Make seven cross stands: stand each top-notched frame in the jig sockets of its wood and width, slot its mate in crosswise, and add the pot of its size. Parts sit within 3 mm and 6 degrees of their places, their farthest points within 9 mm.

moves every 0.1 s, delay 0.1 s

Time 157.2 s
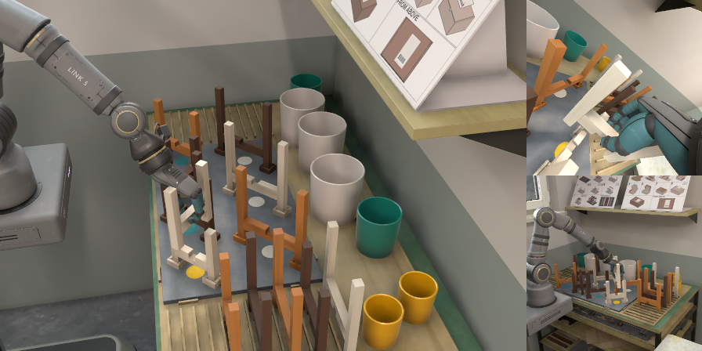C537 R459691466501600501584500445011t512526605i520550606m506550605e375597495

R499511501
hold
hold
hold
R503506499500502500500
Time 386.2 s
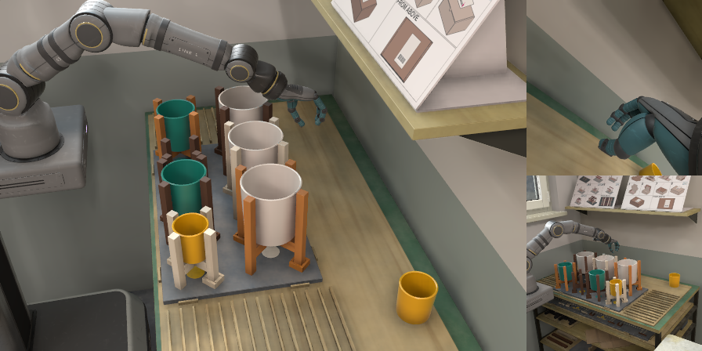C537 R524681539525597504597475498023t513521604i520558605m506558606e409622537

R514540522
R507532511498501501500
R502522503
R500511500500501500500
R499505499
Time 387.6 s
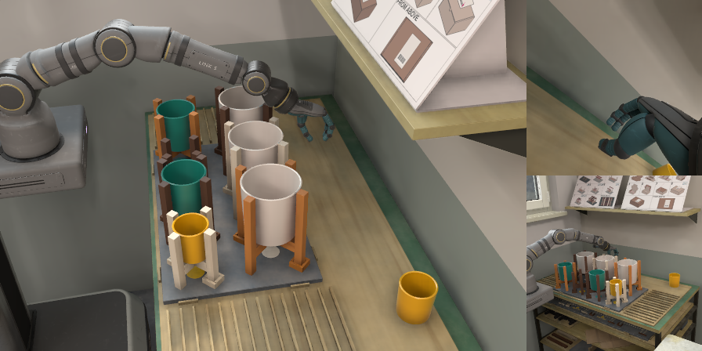C537 R529696547522598499597478496023t513521604i520558605m506558606e417636546

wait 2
B501495500
B501487500
B502476500
B503467500
B505457500
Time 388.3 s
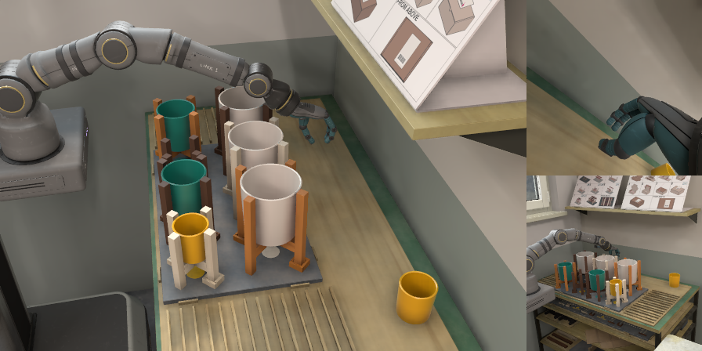C537 R530696542522598499597478496023t513521604i520558605m506558606e418636542

B506450501
B507442501
B507437500
B507432500
B507429500
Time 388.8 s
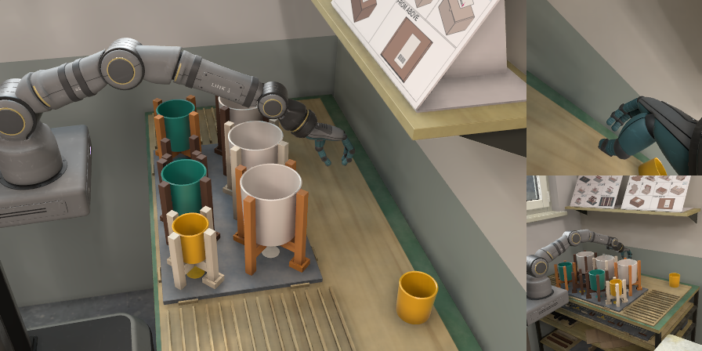C537 R538696518522598499597478496023t513521604i520558605m506558606e427636517

B508426501
B508426501
B508427501
B507430500
B507433500
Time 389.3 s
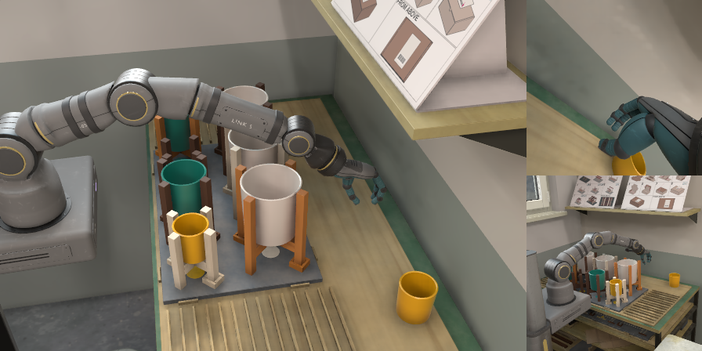C537 R550696483522598499597478496023t513521604i520558605m506558606e439636482

B507438500
B506445501
B505453500
B504461500
B503469500
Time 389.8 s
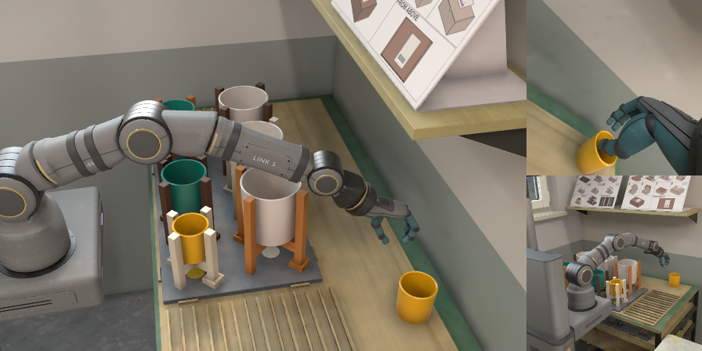C537 R560697454522598500598478496023t513521604i520558605m506558606e448636453

B502479501
B501490500
hold
hold
hold
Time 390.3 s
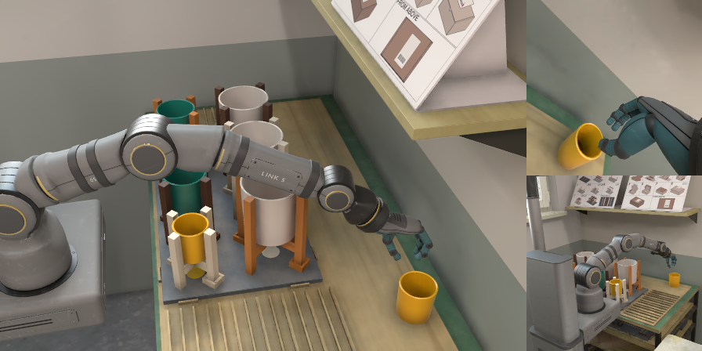C537 R563696445522598500597478496023t513521604i520558605m506558606e451636444

hold
R500506498
R500514497
R499529495
R499542494
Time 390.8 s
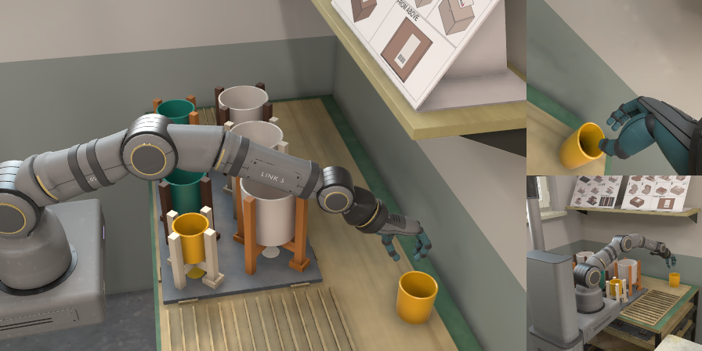C537 R563698445522598499597478496023t513521604i520558605m506558606e451636444

R499550495
R500551497
R500543498
R500534499
R500524499
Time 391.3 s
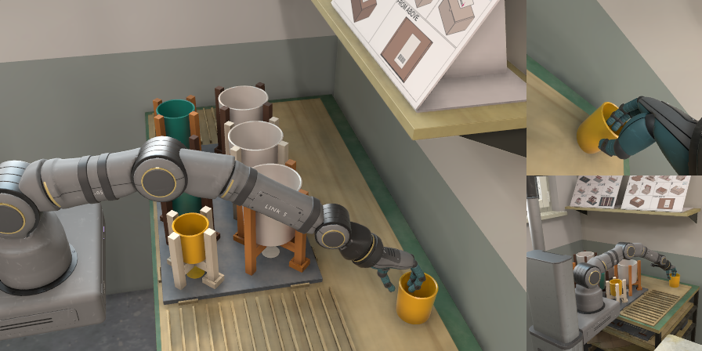C537 R562718443522598499598478496023t513521604i520558605m506558606e454647443

R499517500
R500509500
hold
hold
Rt500503500i500497500m500496499
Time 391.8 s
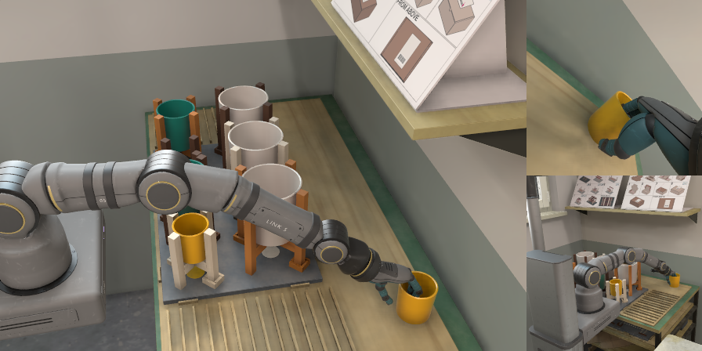C537 R562726443522598499597478496023t513521604i520558605m506558606e455653443

Rt500505500i500495500m500494499
Ri500495500
Rt500504500i500494500m500495500
Rt500503500i500494500m500496500
Rt500503500i500494500m500496500
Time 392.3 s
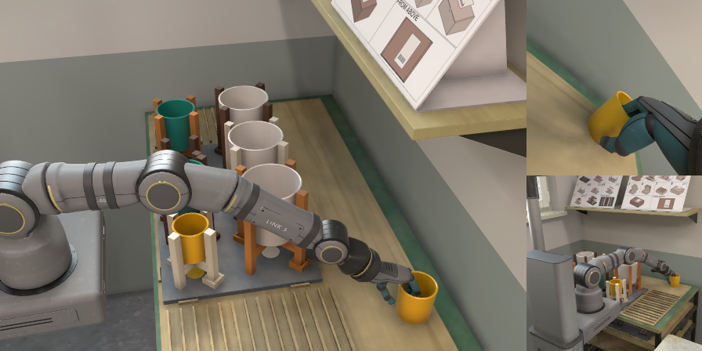C537 R562726443522598499597478496013t513526604i520552606m506552605e455653443

Rt500504500i500494500m500495500
Ri500494500m500495500
Rt499504500i500496499m500495500
Rt499504500i500499499m500495500
Rt500504499i499496499m499499499
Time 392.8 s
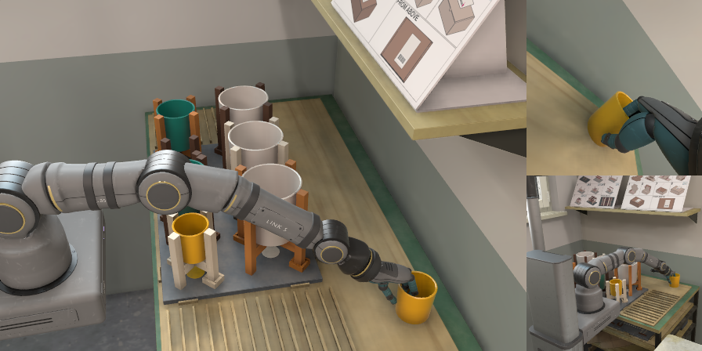C537 R563726443522598499597478496002t513530605i520545606m506545605e455653443

Rt501509496i499494498m499497497
Rt502513495i498491497m499495496
hold
Rm500494497
hold
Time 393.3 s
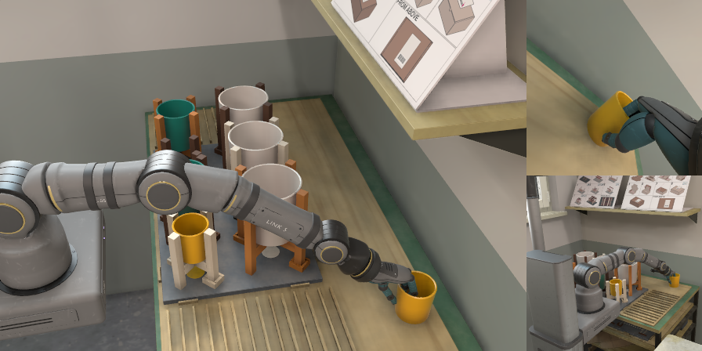C537 R562726443522598499597478496000t513531604i521544606m505545605e455653443

hold
R499498499500500498500
R499496500500500496500
R499491500500500494500
R499484500500500494500
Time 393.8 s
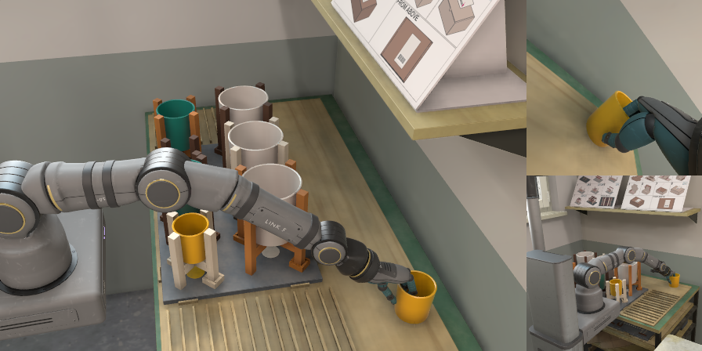C537 R562725443525597499597475496000t513531604i521543606m506544605e455652443

R498470500
R497455501499500498500
R494442505499500500500
R490437508499499501500
R484437512498499503500
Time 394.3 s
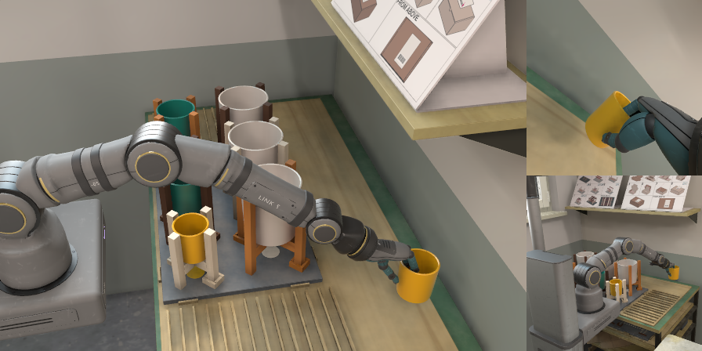C537 R561709444529596498596471496000t513531604i521543606m506545605e452639444

R478439515497499504500
R472443520497499505500
R467447524497498506500
R463453527497498506500
R459458530496498507500
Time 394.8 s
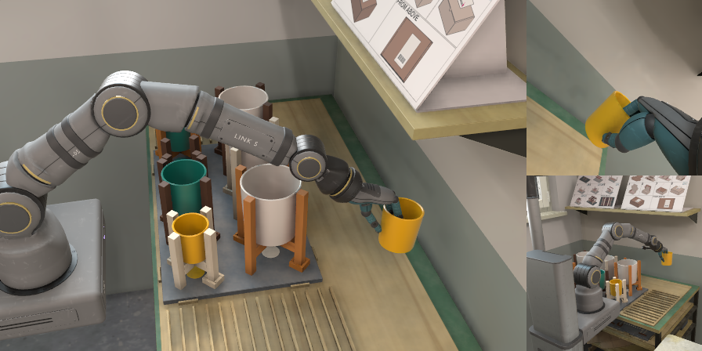C537 R550683452523597495597477500000t513531604i521543606m506545605e441619450

R456464533496498507500
R453469535496498506500
R451474536497497506500
R449478537497497505500
R448482537497497505500t503513495
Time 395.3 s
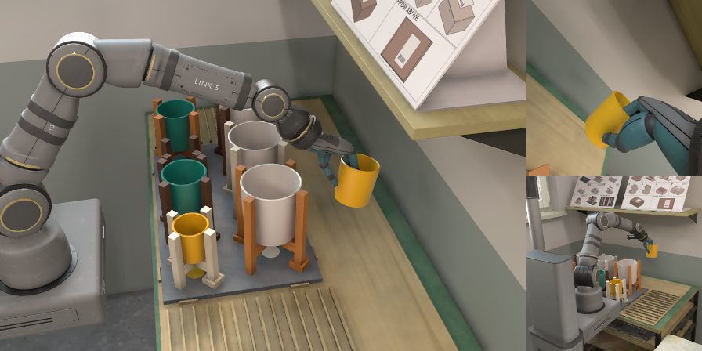C537 R529669468514599491599486504000t513531604i521543606m506545605e424606458

R448485538498498504500
R448488539498498503500
R447490539499498503500
R447492539499497502500
R447494538500497501500
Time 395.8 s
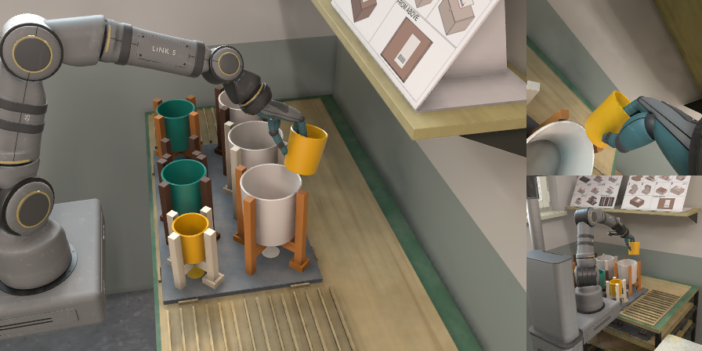C537 R506663485510599489599491508000t513531604i521543606m506545605e407598457

R446496538501497500500
R446497539501497499500
R446497538502497498500
R447499538502497497500
R447500538503498497500
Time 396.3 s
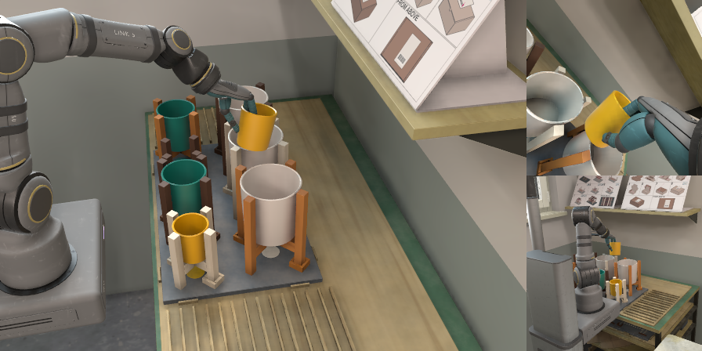C537 R482661503512599491599490513000t513531604i521543606m506545605e397595450

R446502538503498497500
R446505538504497496500
R447508537505497495500
R448512536505497494500t504513496
R449516535506497493500
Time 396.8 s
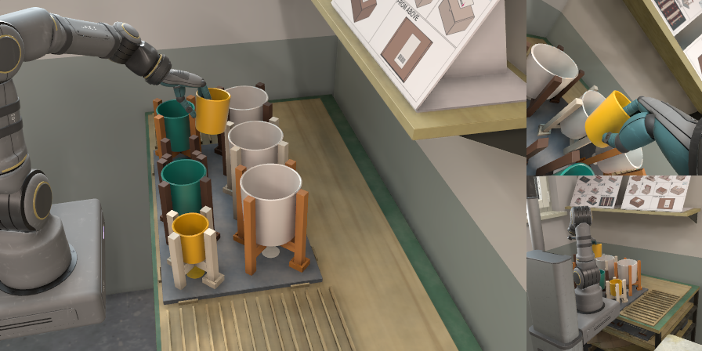C537 R459664520519598497597482516000t513531604i521543606m506545605e394595448

R451524533506497493500
R457532529506498494500
R469537521504499495500
R481538513503499497500
R492530505
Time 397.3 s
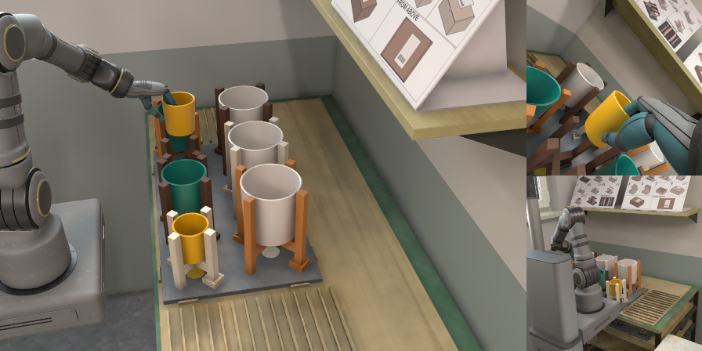C537 R439678535529596505594471517000t514531604i521543606m506545605e391597461

R498521501
R500510499
hold
hold
hold
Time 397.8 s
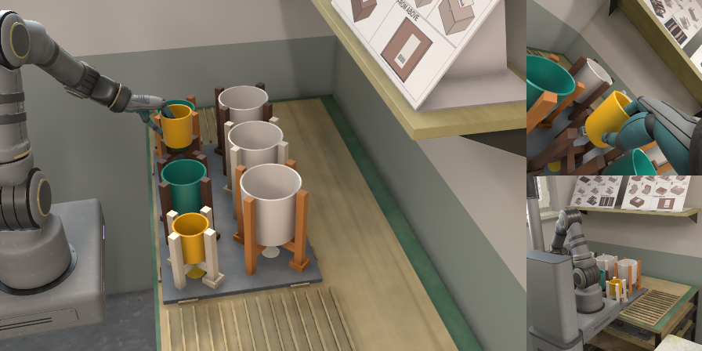C537 R438684535529596506594471518000t514531604i521543606m506545605e391598464

hold
hold
R502499499
hold
R502499499
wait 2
R502504498501500499500
R502511498503500499500
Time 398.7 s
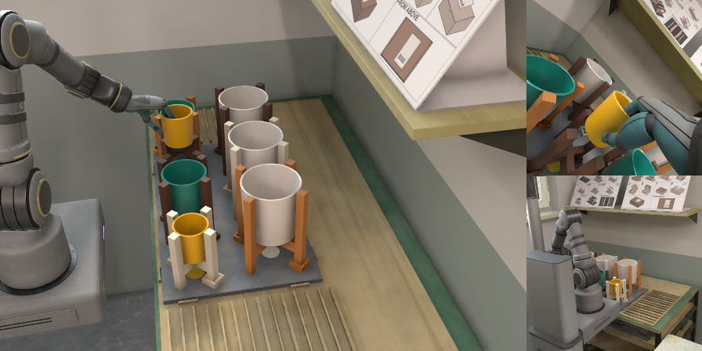C537 R439684535529596506594471518000t514531604i521543606m506545605e391598464

R502523498
R501533498e495509521
R501538499e494513527
R501538499e494515527
R501533499e496514523
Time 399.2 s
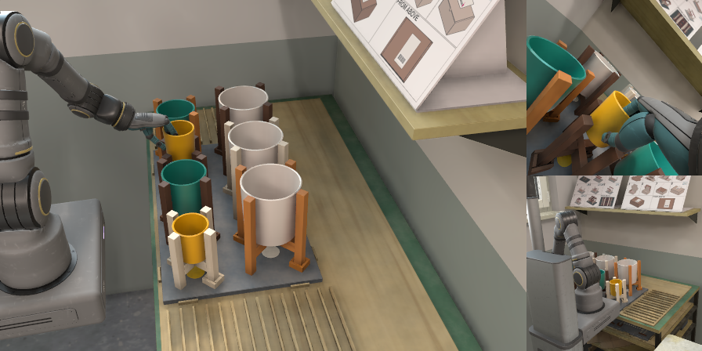C537 R439696535530595508594469517000t514531604i521543606m506545605e390601471

R500526499e497512519
R500518499
R501513499
R501507499
hold
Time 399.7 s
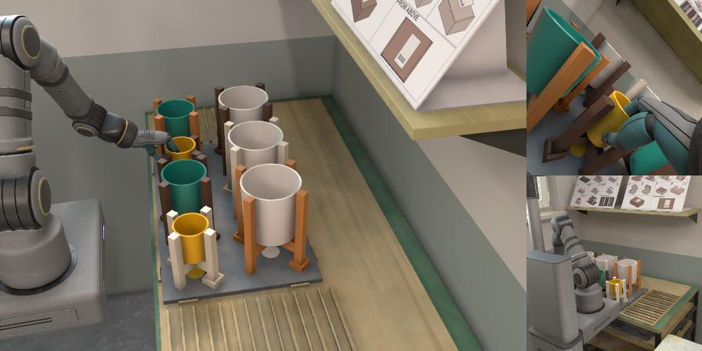C537 R439707535530595508594469517000t514531604i521543606m506545605e388606479

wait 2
R501500499
R501502499
R501503499
R500504499t503510496i498495498m499495497
Rt501503499i499498499m499498499
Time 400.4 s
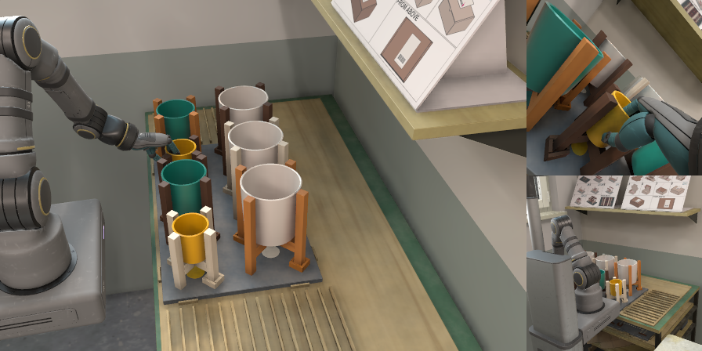C537 R439708535530595508594470517000t514531604i521543606m506545605e388607480

Rt500499500i500501500m500501500
R501500499t500499500i500501500m500502500
Rt500498500i500502500m501502500
Rt500498500i500502500m500502500
Rt500494500i500507500m500506500
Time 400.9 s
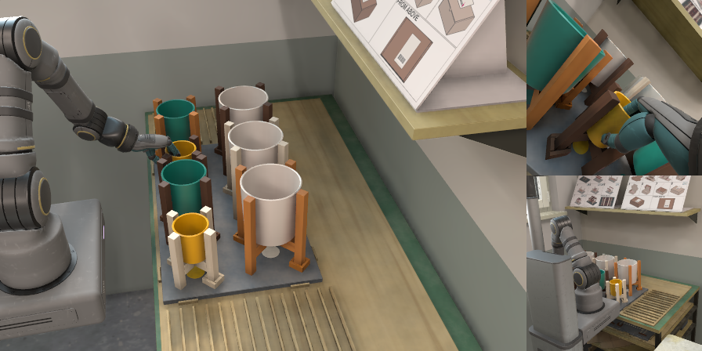C537 R439709535530595508594469517005t513529604i520546606m507547605e388608481

Rt500490500i500512500m500510500
Rt500493500m499509500
hold
hold
Ri500500499
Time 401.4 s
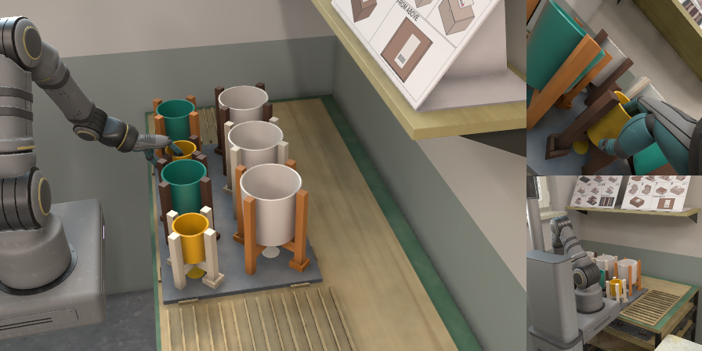C537 R439709535530595508594469517023t513521604i520557606m506557605e388608481

Rt499500500
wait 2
R500494499
R499486500
R498472500
R498460499
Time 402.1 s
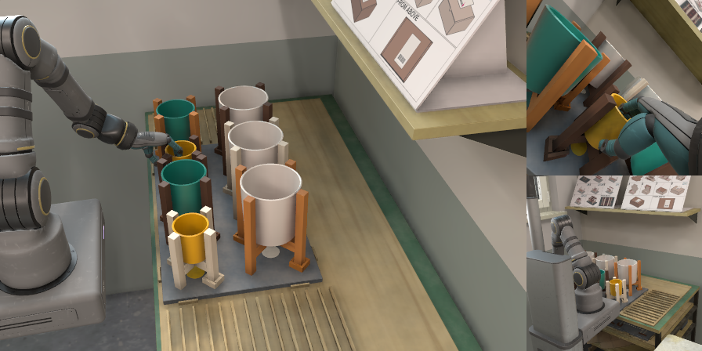C537 R439706535530595508594469517024t512521604i520557605m505558605e388607480

R494450498
R490445497
R481446495
R475451493
R473459493
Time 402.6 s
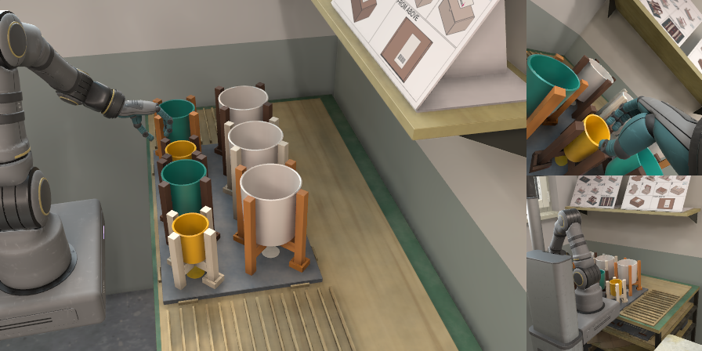C537 R434684534530595508594469517024t512521604i520557605m505558605e389598464

R476467494
R483477495
R489485496
R495492498
R499497499500500501500
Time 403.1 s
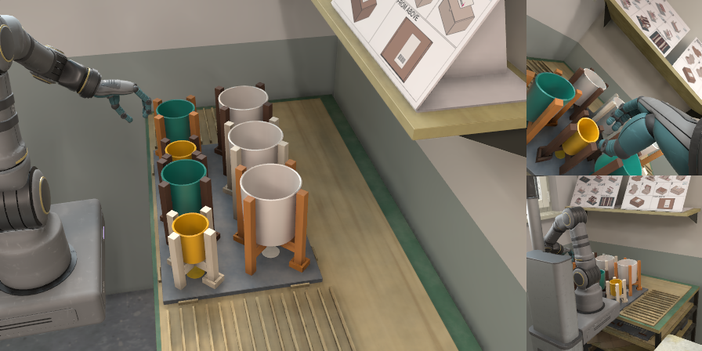C537 R425672532530595508594469517024t512521604i520557605m505558605e389595454

hold
hold
hold
hold
hold
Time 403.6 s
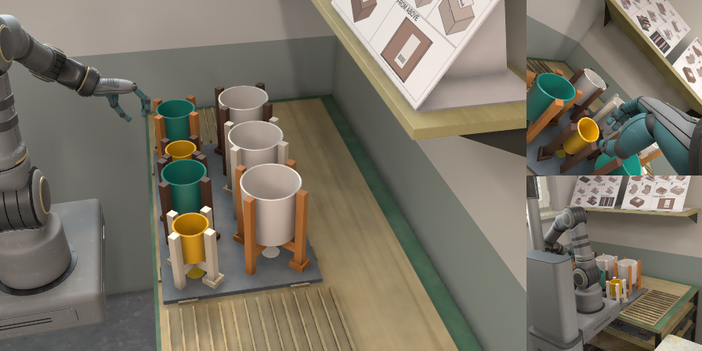C537 R424672532529595508594470517024t512521604i520557605m505558605e389595453

hold
hold
hold
hold
hold
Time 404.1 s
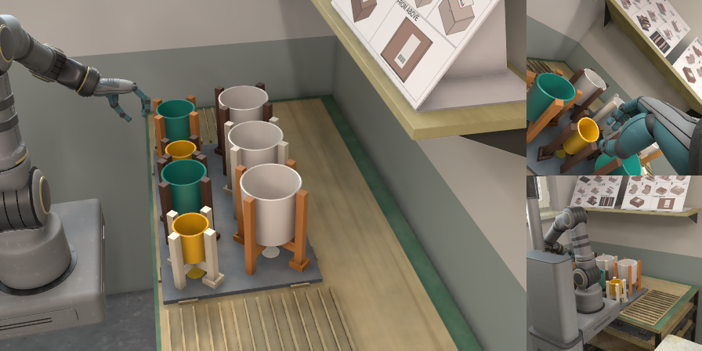C537 R424672532529595508594470517024t512521604i520557605m505558605e389595453

done
